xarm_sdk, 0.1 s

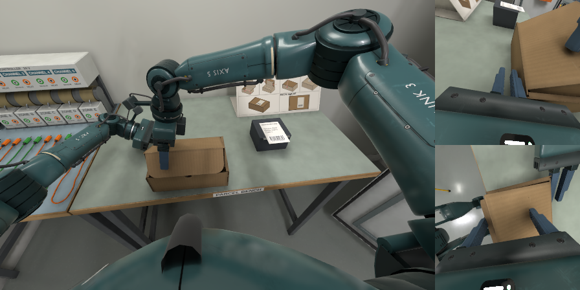R 441 83 984, -3 21 -98, 100 -5 -4, 90. L 569 91 899, -11 -90 -42, -99 13 -1, 13. Base. Head -8 46. Camera 109 -12 1333, 69 -10 -72, -15 -99 0
right.set_servo_cartesian([440.5, 83.1, 984.0, -177.6, -11.9, 86.7])
right.set_gripper_position(696)
left.set_servo_cartesian([569.1, 90.9, 899.3, -179.2, -65.4, -98.1])
left.set_gripper_position(100)
base.move(0.0, 0.0, 0.0)
head.move(-8.5, 45.7)

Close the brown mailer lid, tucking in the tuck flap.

right.set_servo_cartesian([452.5, 82.3, 973.0, -178.1, -11.9, 86.8])
right.set_gripper_position(691)
left.set_servo_cartesian([567.5, 90.4, 898.1, -179.5, -65.4, -97.8])
left.set_gripper_position(107)
base.move(-0.1, 0.2, 0.0)
